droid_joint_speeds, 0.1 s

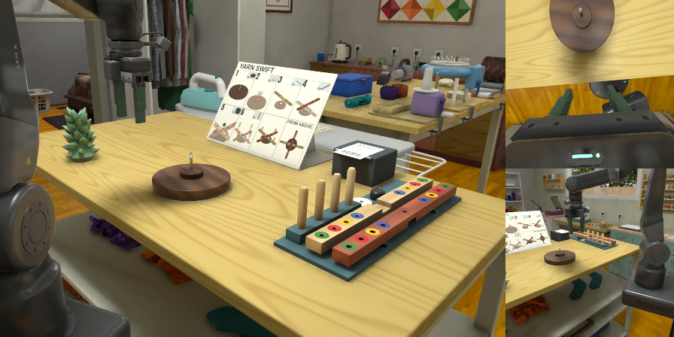R joints -20 14 90 0 76 42, 450 75 1195, -1 0 -100, -37 -93 0, 66. Torso joints 545. Base. Camera -282 -526 1399, 87 37 -33, 40 -92 2

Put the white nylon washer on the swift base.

[-0.01, -0.02, 0.01, 0.00, 0.00, 0.01, 0.40, 0.000, 0.083, -0.128, -0.01]
